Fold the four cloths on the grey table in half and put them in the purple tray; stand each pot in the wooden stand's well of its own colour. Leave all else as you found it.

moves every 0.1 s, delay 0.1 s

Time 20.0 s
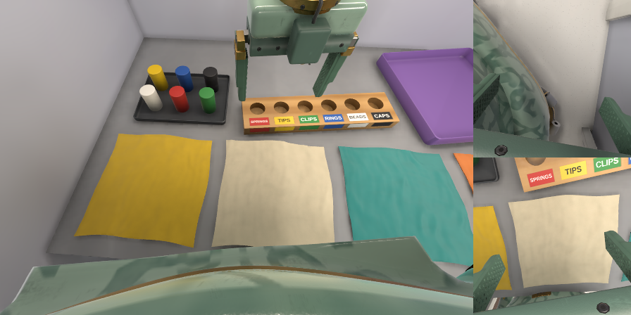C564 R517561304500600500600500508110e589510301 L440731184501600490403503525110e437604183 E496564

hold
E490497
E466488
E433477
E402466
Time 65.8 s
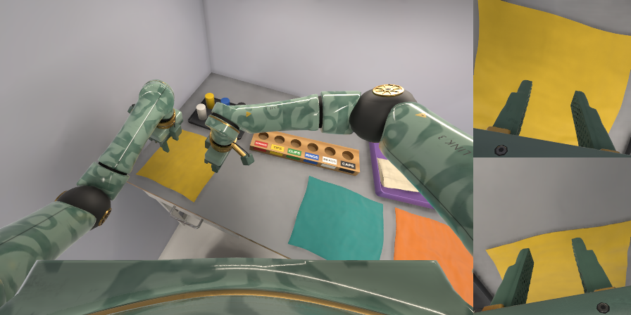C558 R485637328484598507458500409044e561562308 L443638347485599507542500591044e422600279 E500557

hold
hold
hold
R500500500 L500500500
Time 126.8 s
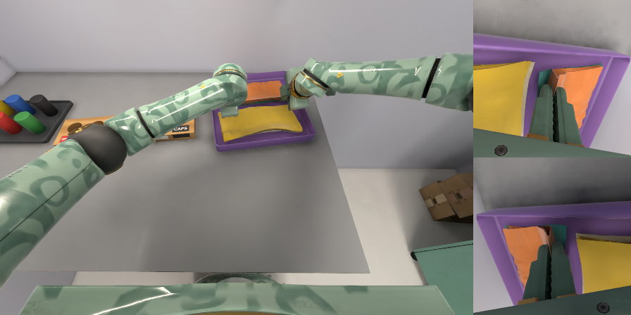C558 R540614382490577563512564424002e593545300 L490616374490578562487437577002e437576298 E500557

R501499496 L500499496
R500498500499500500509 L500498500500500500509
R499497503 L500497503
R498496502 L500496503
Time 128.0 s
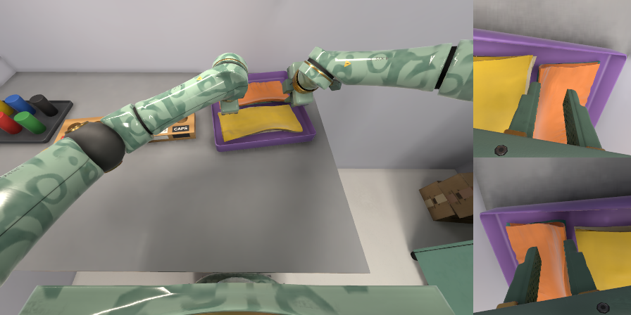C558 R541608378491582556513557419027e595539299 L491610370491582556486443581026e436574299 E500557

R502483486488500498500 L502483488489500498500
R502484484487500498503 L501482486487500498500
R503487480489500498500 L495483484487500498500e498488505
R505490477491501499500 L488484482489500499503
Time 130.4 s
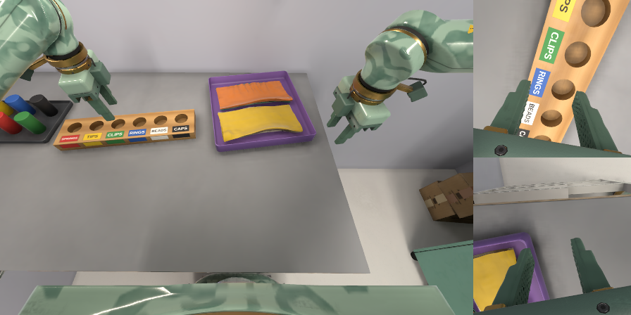C558 R562596325499600507515507401042e618523279 L413594341500600504478496598047e383562278 E500557

R506500486497500500500 L461499494499499500500
R506500487e505498492 L461499494499499500504
R505500488498501500500 L463500494499499500500
R505499489498501499503 L465500494499499501500
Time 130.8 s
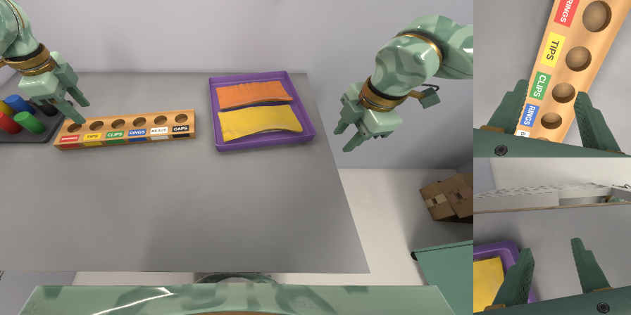C558 R564597319499600504515504401042e621523276 L396594339500600502477498597051e377560271 E500557

R505499490498500499500 L468500496499499501500
R504499492 L472499496499499500500
R503500493499500500500 L477499496499499500500
R503500493499500500500 L481499497499499500503
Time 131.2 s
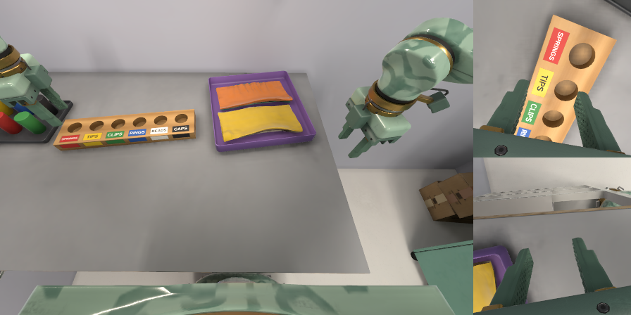C558 R566597316500600502515502401045e623523274 L384594337500600501476499597051e375559268 E500557

R503500494499500500500 L486500498
R502499495 L490499498e500503499
R501499497 L494499499
hold
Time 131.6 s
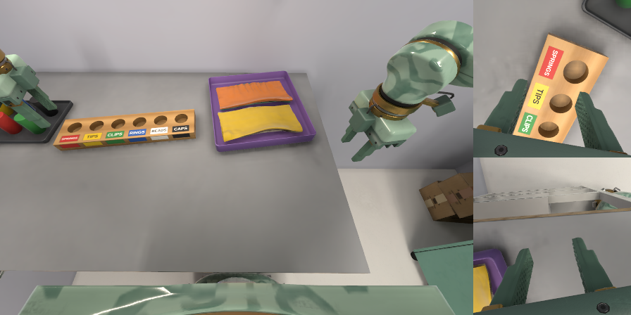C558 R567596314500600501515501401045e624523272 L379594336500600500475500597054e374560267 E500557

hold
hold
L500500499
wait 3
B500502499
B499508496
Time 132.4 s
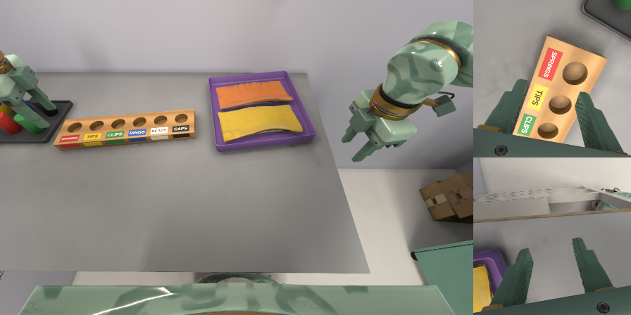C558 R567596314500600501515501401045e623523272 L379594336500600500475500597054e374560267 E500557

B499517491
B498527487
B498535483
B498541479
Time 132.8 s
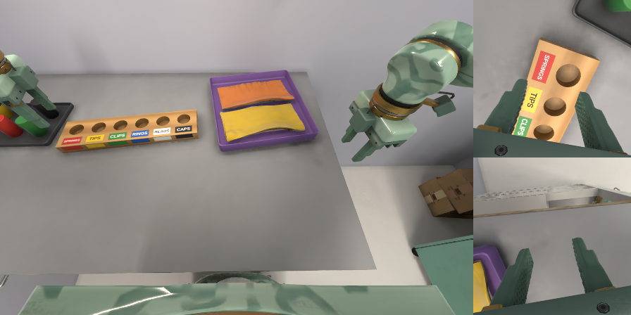C558 R567597314500600501515501401045e622523271 L379594336500600500475500597054e372560268 E500557

B497547476
B497551475
B497554474
B497555473
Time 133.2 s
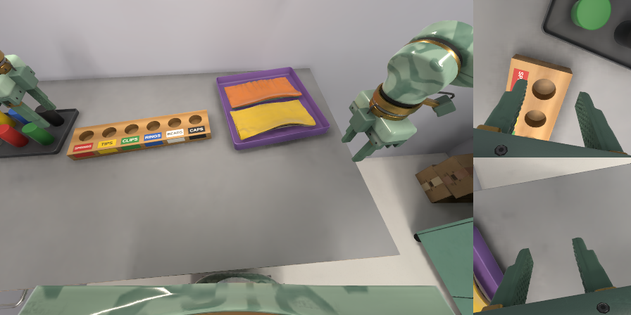C558 R567596314500600501515501401045e621523271 L379594336500600500475500597054e372560268 E500557

B497554472
B497552474
B497548476
B497543478
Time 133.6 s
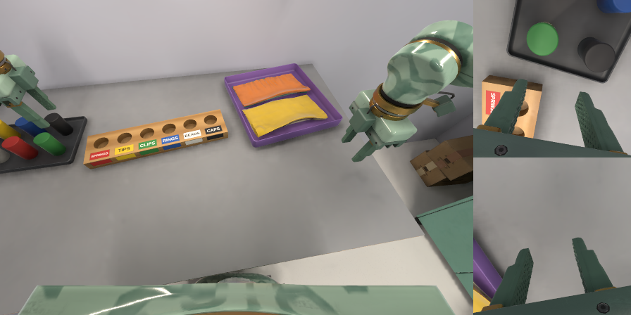C558 R567596314500600501515501401045e622523271 L379594336500600500475500597054e373560268 E500557

B498537481
B498530486
B499521490
B499512494
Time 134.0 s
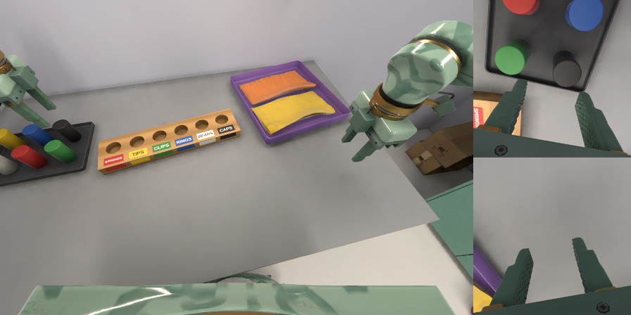C558 R567596314500600501515501401045e623523272 L379594336500600500475500597054e374560267 E500557

hold
hold
hold
hold
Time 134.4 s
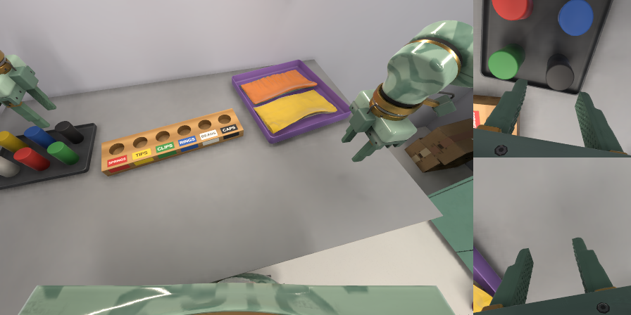C558 R567596314500600501515501401045e623523272 L379594336500600500475500597054e374560267 E500557

hold
hold
hold
E505497
E526486
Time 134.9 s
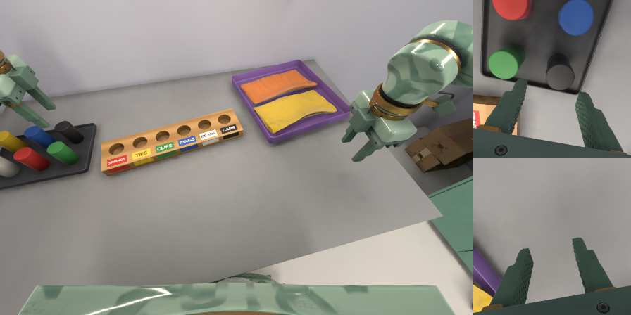C558 R567596314500600501515501401045e624523272 L379594336500600500475500597054e374560267 E500557

E557471
E587456
E601449
E594452
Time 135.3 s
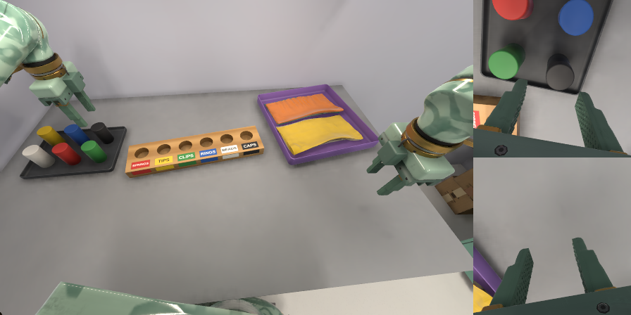C550 R585599293500600501490501401045e630525239 L409596362500600500500500600054e387562296 E515550

E568466
hold
hold
hold
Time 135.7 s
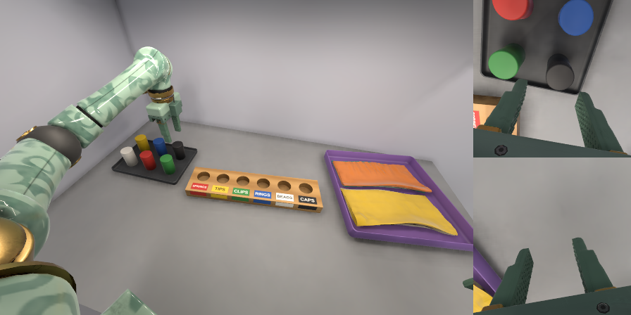C542 R599602266500600501462501407045e627528201 L450599381500600500528500596054e410565324 E531542

hold
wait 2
L500500500
L500504501
L501508503
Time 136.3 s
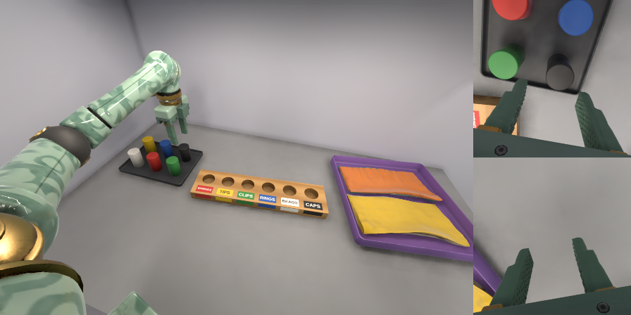C542 R600602265501600501461501408045e627528200 L451599382500600500529500596054e412566325 E532541

L501513505
L501517506
L501519504
L501520501500501500500
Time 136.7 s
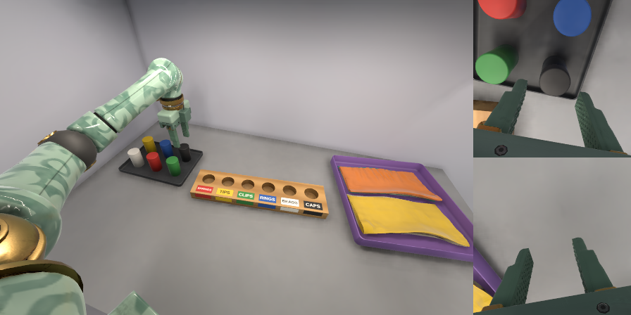C542 R600602265500600501461501408045e627528200 L452606384500600500529500596054e414570325 E532541

L500519500
L499517500
L499515500
L500512500
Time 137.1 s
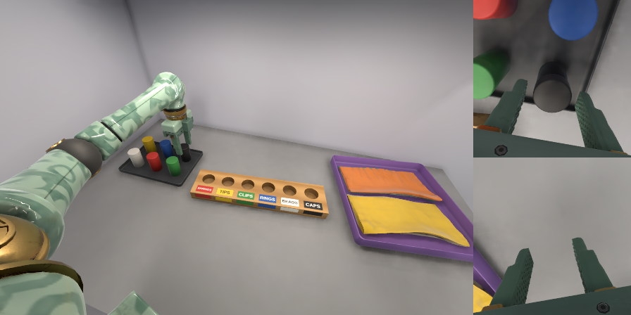C542 R600602265500600501461501408045e627528200 L452614385500600500530500595054e415573324 E532541

L500509499
L500506500
hold
hold
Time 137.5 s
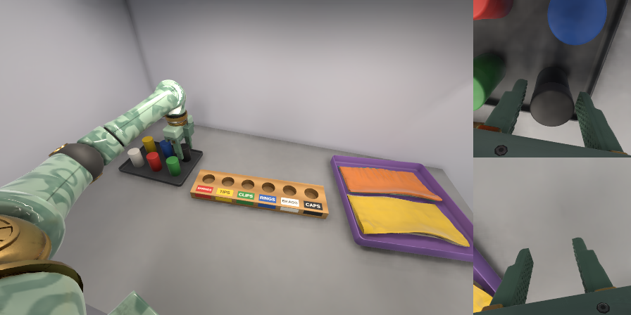C542 R600602265500600501461501408045e627528200 L452618385500600500530500595054e415575324 E532541

hold
hold
hold
L500499499
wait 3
L499499499500500500497
hold
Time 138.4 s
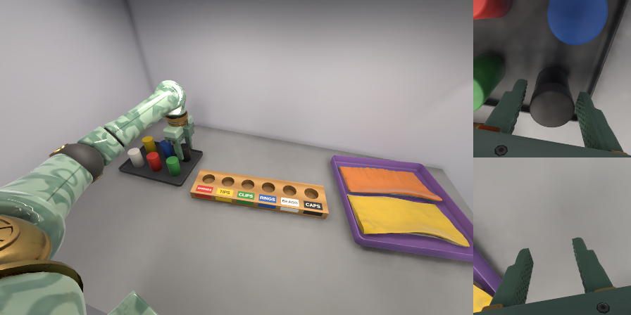C542 R600602265500600500461501408045e627528200 L452618384500600500530500595053e415575323 E532541

L500499499500500500497
hold
L500500500500500500497
hold
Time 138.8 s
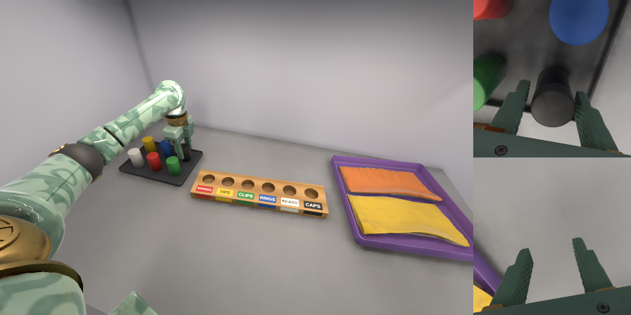C542 R600602265500600501461501408045e627528200 L452618384500600500530500595045e415575323 E532541

L500499500500500500497
hold
L500500499500500500497
hold
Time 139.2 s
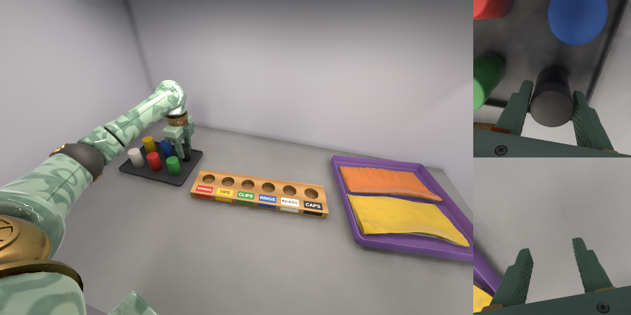C542 R600602265500600501461501408045e627528200 L452618384500600500530500595039e415575324 E532541

L499499500501500500497
hold
L500499500500500500497
hold
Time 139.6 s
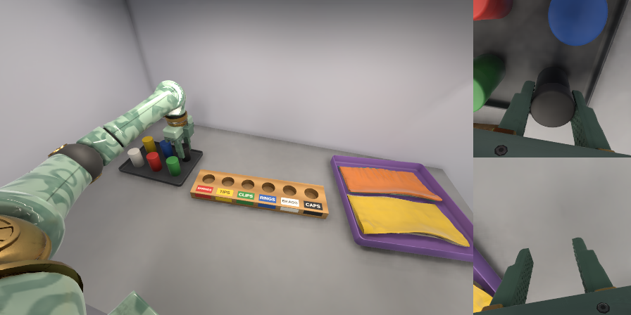C542 R600602265501600500461501408045e627528200 L452618384500600500530500595038e415575323 E532541

hold
L500500499
hold
L500496499
L500491500
L500484500
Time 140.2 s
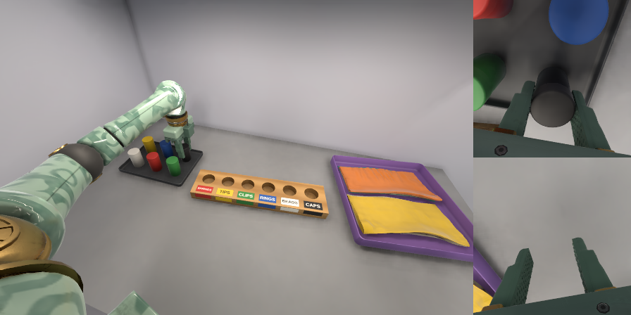C542 R600602265500600500461501408045e627528200 L452617384500600500530500595038e415574324 E532541

L500478499
L505475497
L514474493
L525478488
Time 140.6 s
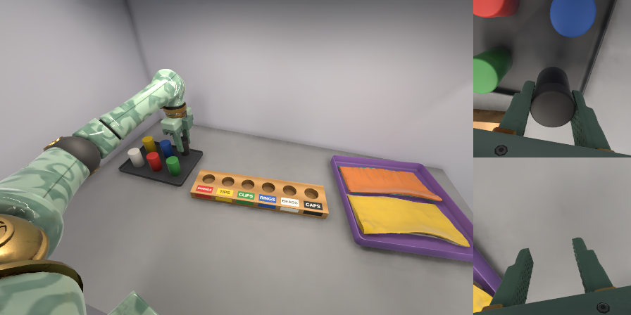C542 R600602265501600500461501408045e627528200 L454608384500600500530500595038e415569326 E532541

L535487484
L542494481e518501507
L545498480e522503508
L547499479e523502508
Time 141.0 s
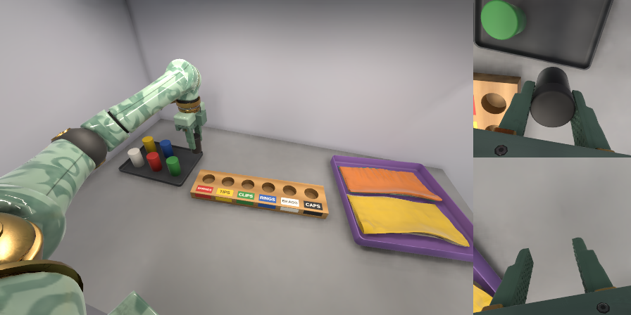C542 R600602265501600500461501408045e627528200 L470603377500600500530500595038e421569329 E532541

L546499479e525501508
L546499479e527501507
L546500479e530501506
L547500479
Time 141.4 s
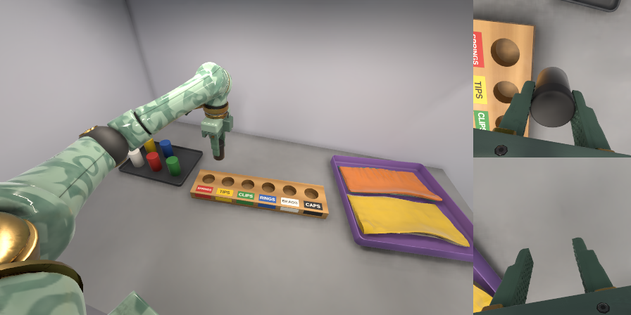C542 R600602265501600500461501408045e627528200 L490603368500600500530500595038e433569332 E532541

L546500479
L546500479
L546500480
L546500480e539501499
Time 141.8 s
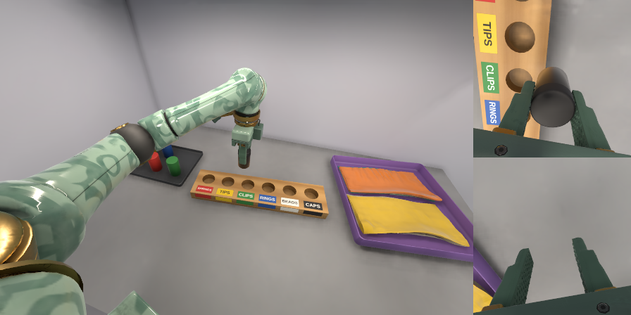C542 R600602265501600500461501408045e627528200 L511603359500600500530500595038e449568333 E532541

L545500479e540502496
L544500479e539500494
L542500481e538498492
L539500483e536499491
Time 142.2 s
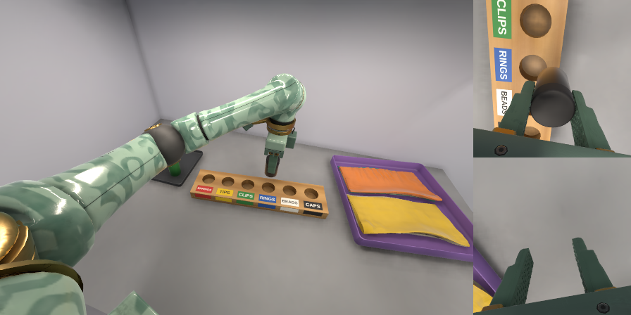C542 R600602265501600500461501408045e627528200 L531604350500600500530500595038e466568331 E532541

L535500484
L531502485
L527504487
L523506489
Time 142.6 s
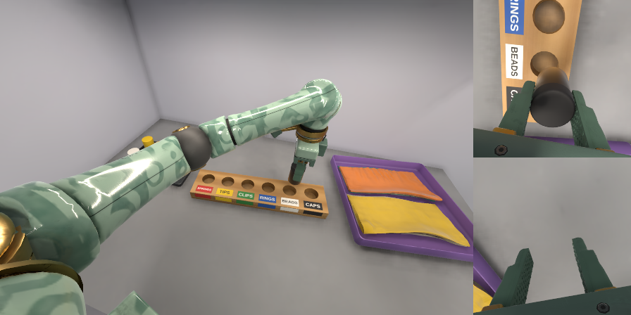C542 R600602265501600500461501408045e626528200 L546604344500600500530500595038e479567326 E532541

L519507492
L515507493
L511506494
L507504496
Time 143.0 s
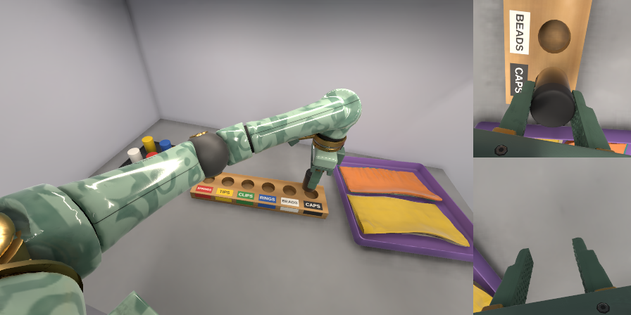C542 R600602265501600500461501408045e626528200 L554608340500600500530500595038e486568322 E532541

L503501498
hold
hold
L500500500
L501502500
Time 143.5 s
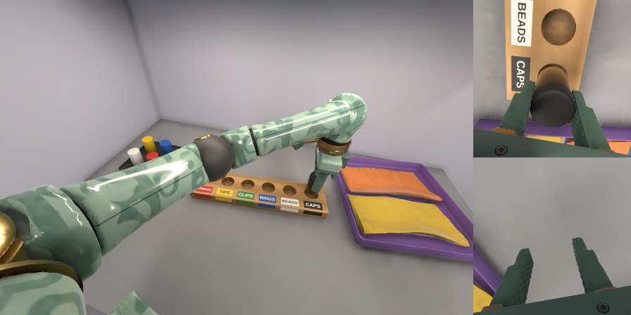C542 R600602265500600501461501408045e627528200 L555609340500600500530500595038e487568322 E532541

L500504500
L500504500
L500503500
L500503499
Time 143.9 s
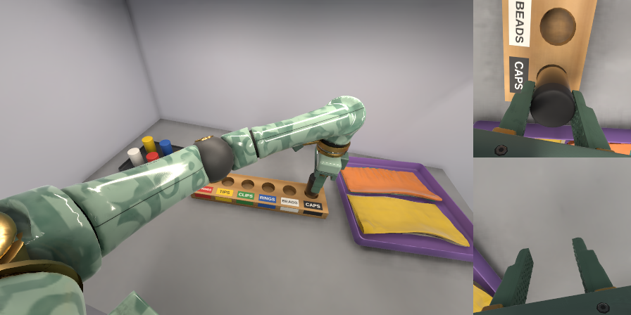C542 R600602265500600500461501408045e627528200 L556610340500600500530500595038e487569321 E532541

L499504499
L499504500
L499503500
L500502499
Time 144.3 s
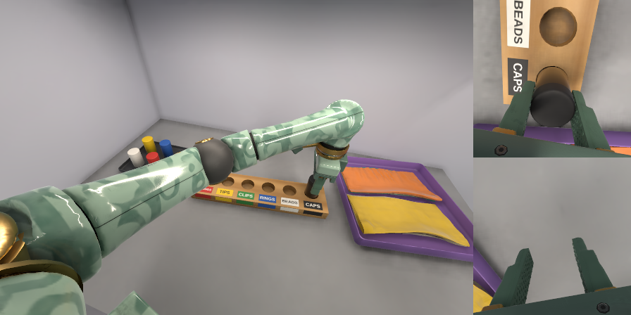C542 R600602265500600500461501408045e627528200 L556612340500600500530500595038e487570321 E532541

hold
hold
hold
L500502500
L500505500
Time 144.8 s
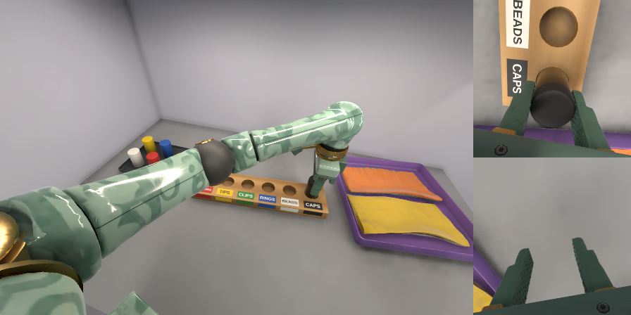C542 R600602265500600501461501408045e627528200 L556613340500600500530500595038e487570321 E532541

L499506500
L499505500
L499504499
L500503499
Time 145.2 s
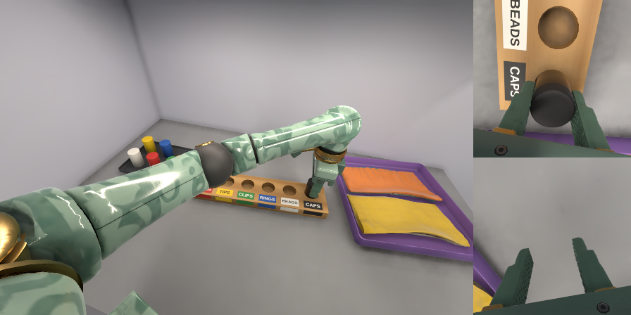C542 R600602265500600500461501408045e627528200 L556616340500600500530500595038e487572321 E532541

hold
hold
hold
L499499500500500500509
L499498500500500500516
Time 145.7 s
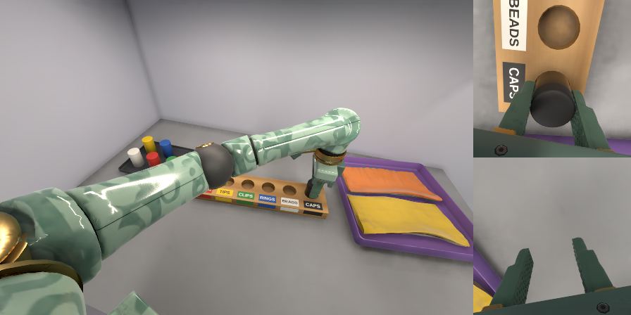C542 R600602265500600501461501408045e627528200 L556616340500600500530500595038e487572320 E532541

L500497500
L500496499
L500493499
L499489500
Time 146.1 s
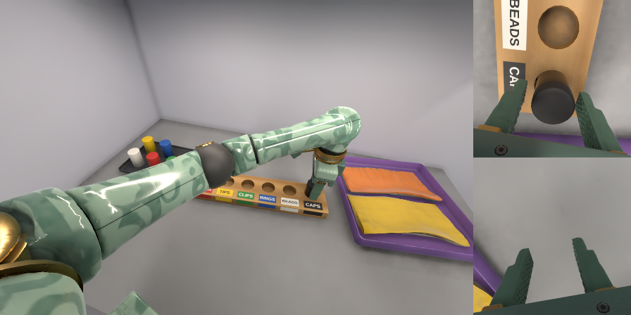C542 R600602265500600501461501408045e626528200 L556615340500600500530500595054e487571321 E532541

L499485500
L499481500
L496478500
L491476502
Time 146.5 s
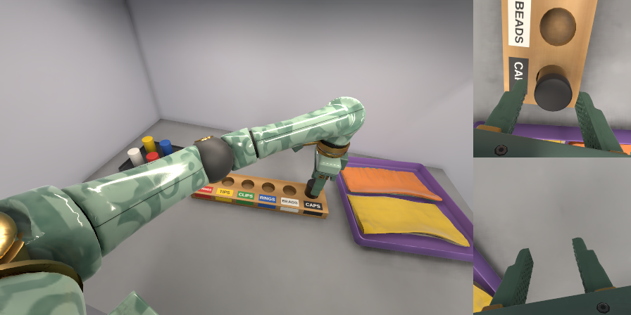C542 R600602265500600501461501408045e626528200 L555608340500600500530500595054e486567323 E532541

L482480504
L473484507
L465489509e468500515
L460493510e463502514
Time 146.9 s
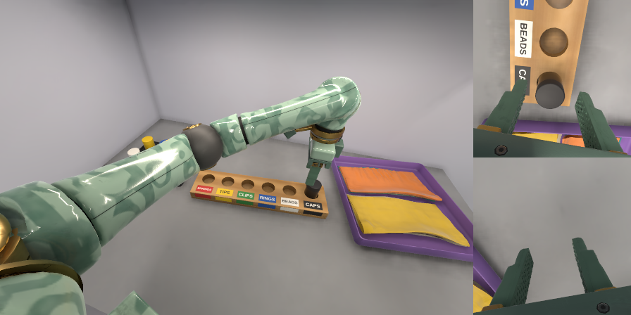C542 R600602265500600501461501408045e627528200 L546600342500600501530499595054e476564329 E532541

L457497510e459502513
L455500511e457502511
L453501512e456502508
L453500512e457502505
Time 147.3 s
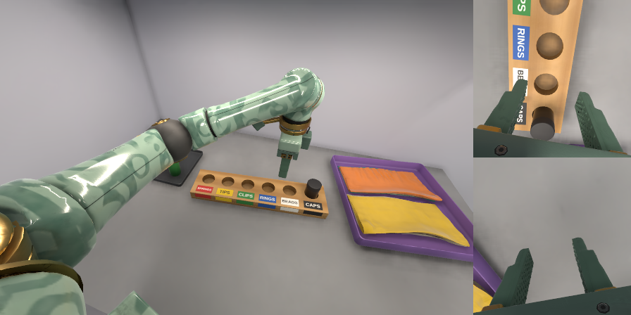C542 R600602265500600501461501408045e627528200 L528599347501600501530499595054e457565333 E532541

L454500511
L454500511
L454500512
L454500512
